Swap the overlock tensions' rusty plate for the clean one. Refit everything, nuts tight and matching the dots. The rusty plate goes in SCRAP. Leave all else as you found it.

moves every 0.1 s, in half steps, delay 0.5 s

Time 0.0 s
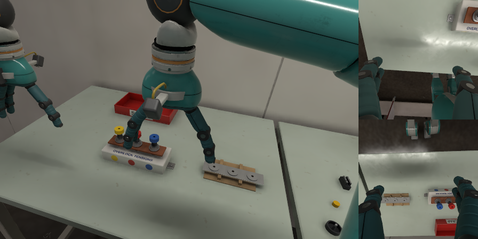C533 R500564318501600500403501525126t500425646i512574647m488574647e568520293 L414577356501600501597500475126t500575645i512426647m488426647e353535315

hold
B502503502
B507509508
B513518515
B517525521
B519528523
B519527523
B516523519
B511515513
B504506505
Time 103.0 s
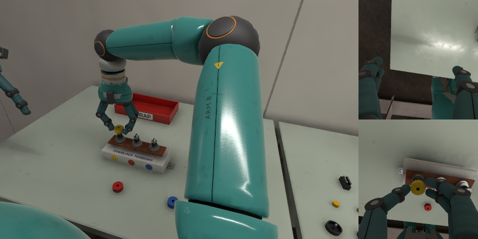C533 R462596375500600500600500494027t500477645i512522646m488521646e520523331 L388577366501600501599500485126t500575645i512426647m488426647e331535318

R500500500500384500500t500514495i500493497m500493497e511522509
R500500500500382500500i500492497
R500500500501382502500m500493498e511522509
R501500502501382502500i500492498
R501500502503380500500e509520508
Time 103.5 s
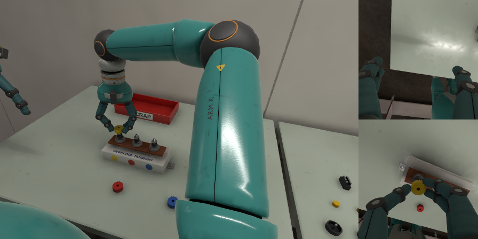C533 R461596375500600500594500535021t500479645i512518646m488517646e522526332 L388577366501600501599500485126t500575645i512426647m488426647e331535318

R501500502502380499500
R501500502500380500500e504518507
R501500502500382500500
R500500500500382500500
R500500500500380500500e502518506
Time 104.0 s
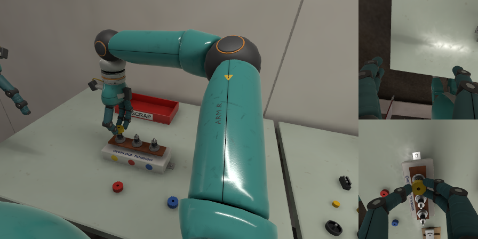C533 R461596374500600500511500599018t500481645i512516646m488516645e525533335 L388577366501600501599500485126t500575645i512426647m488426647e331535318

R500500500501380502500
R500500500501380502500e505514503
R500500500502382499500
R500500500502382499500
R500500500500380500500e503514503
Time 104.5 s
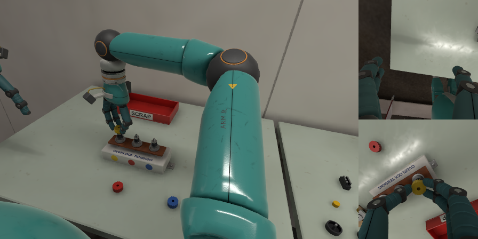C533 R462596374500600500415500553017t500481645i512516646m488516646e526538337 L388577366501600501599500485126t500575645i512426647m488426647e331535318

R499500498500380500500
R499498498503382500500
R499498498501382502500e503512503
R500498500500380500500
R500498500502380499500
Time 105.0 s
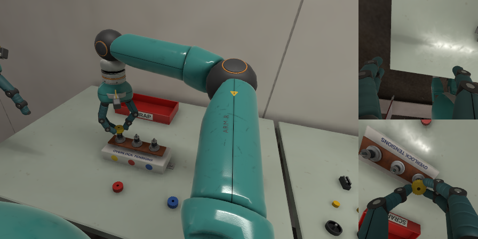C533 R462596375500600500416500446017t500481644i512516646m488516646e527543338 L388577366501600501599500485126t500575645i512426647m488426647e331535318

R500498500500380500500e501512502
R502496499500390500500
R502496499501432502500
R500500500501476502500
R500500500500496500500
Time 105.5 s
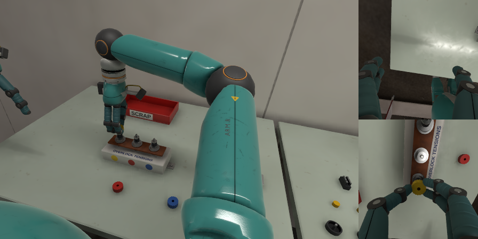C533 R461595375500600500512500401017t500481644i512516646m488516646e526547339 L388577366501600501599500485126t500575645i512426647m488426647e331535318

hold
R500498500
R502490499
R497480497
R488476489500506500500
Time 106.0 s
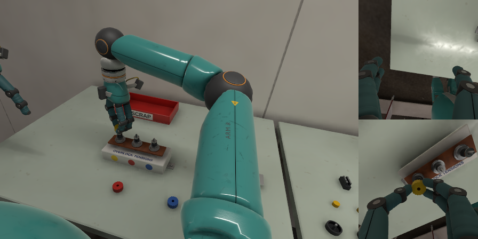C533 R462595375500600500569500428017t500481644i512516646m488516646e527548340 L388577366501600501599500485126t500575645i512426647m488426647e331535318

R473478478500512500500e482476497
R450486461500516500500
R430496447500520500500
R419500438499522498500
R417502435499522498500
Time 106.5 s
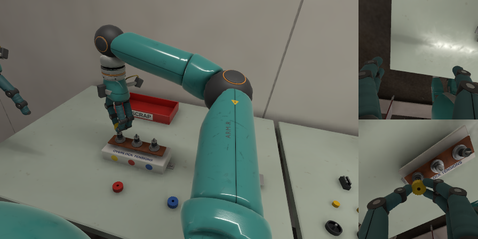C533 R461592374500600500568500427017t500481644i512516646m488516646e525546340 L388577366501600501599500485126t500575645i512426647m488426647e331535318

R419514435500524500500
R427530441500526500500e443500499
R449560460498528501500e460516503
R472588480498528501500e485534507
R492600494500524500500
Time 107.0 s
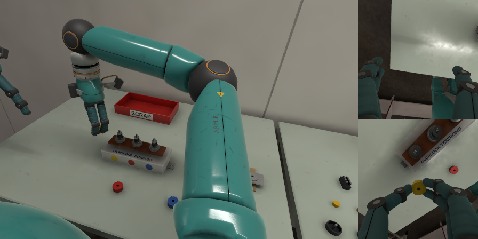C533 R444590361500600500555500416017t500482644i512516646m488516646e513542340 L388577366501600501599500485126t500575645i512426647m488426647e331535318

R499590498500520500500
R500566500500514500500
R501540502501506502500
R500518500
hold
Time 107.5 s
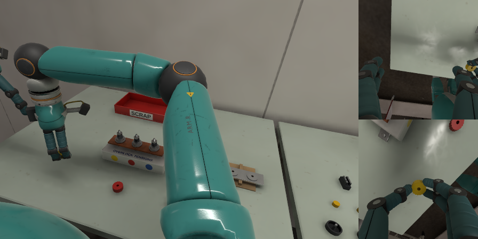C533 R430602350500600500534500406017t500482644i512516646m488516646e504546341 L388577366501600501599500485126t500575645i512426647m488426647e331535318

R500500500
hold
Rt500508498i500494498m500494499
Rt500503499i500498499m500498499
R500500500500498500500t500499500i500501500m500501500
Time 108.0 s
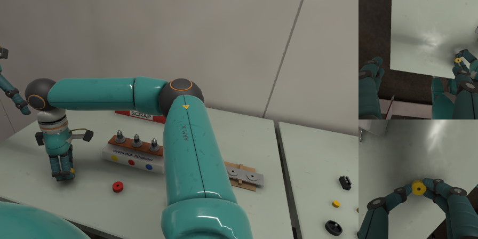C533 R430618350500600500524500403017t500482644i512516646m488516646e504554342 L388577366501600501599500485126t500575645i512426647m488426647e331535318

Rt500498500i500502500m500502500
R500498500t500497500i500503500m500503500
R500496500t500496500i500504500m500504500
R500488500i500504500m500504500
R500470500500506500500i500504500m500504500
R500448500500512500500t500499500i500504500m500504500
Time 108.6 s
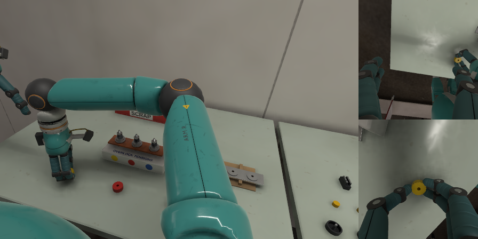C533 R430618350500600500525500403020t500480645i512517646m488517646e504554342 L388577366501600501599500485126t500575645i512426647m488426647e331535318

R501422502500516500500t500499500e502452490
R507404505499520498500e501440486
R526408520500524500500t500499500
R547428539500528500500
R568458557500526500500
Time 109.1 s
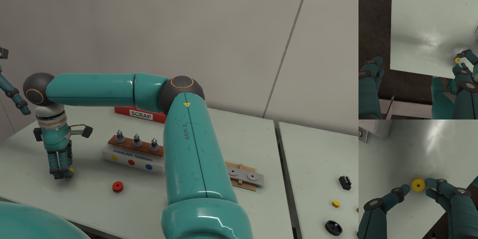C533 R430611350500600500521500402030t500476645i512523646m488523646e504551342 L388577366501600501599500485126t500575645i512426647m488426647e331535318

R581486565500522500500
R586500568500522500500e564504497
R585506567499522498500e553504497
R573524559499522498500e546514497
R556546546500522500500
